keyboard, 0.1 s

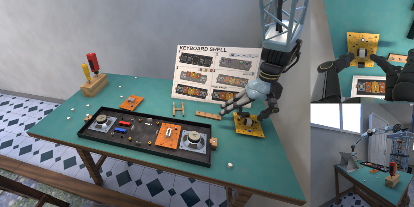R 398 454 500, 0 100 0, -96 0 28, 45, tips 0 -35 175, 30 124 157, 0 33 178, -30 116 165. Base. Camera 523, -2 60 80, 100 4 0

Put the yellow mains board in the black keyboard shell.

> f3 x1
